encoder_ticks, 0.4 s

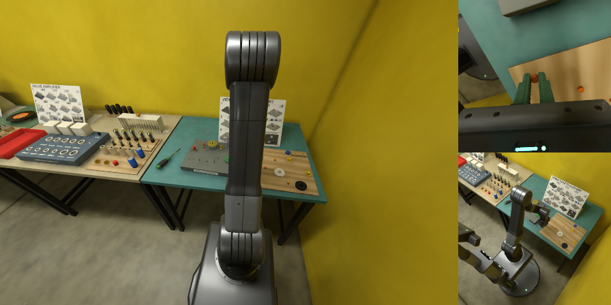R joints -5 33 110 0 37 -71, 436 -31 907, 0 0 -100, 97 -23 0, 12. Torso joints 481. Base. Head 8 43. Camera -87 11 1527, 72 10 -69, 14 -99 0
1988,2428,3297,2045,2466,1240,12,481,0,0,2048,2140,2543

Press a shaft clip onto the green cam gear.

1883,2437,3186,2049,2567,1342,0,481,0,0,2048,2139,2543
